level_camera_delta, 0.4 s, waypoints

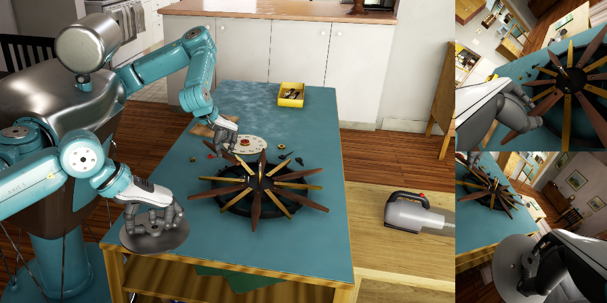R -134 491 591, 1 100 0, 97 0 23, 20, tips 17 22 107, 18 69 108, 6 45 62. L -3 554 1046, -5 100 3, -77 -2 -63, 10, tips 15 -29 124, 15 -61 125, 7 -45 62. Base. Camera 655, 1 47 88, 100 -1 0

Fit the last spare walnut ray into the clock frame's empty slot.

R501500501501499500485t500511496i501487494m500499501 L515541516503475500490t501484496i502515495m500500500 B500500500
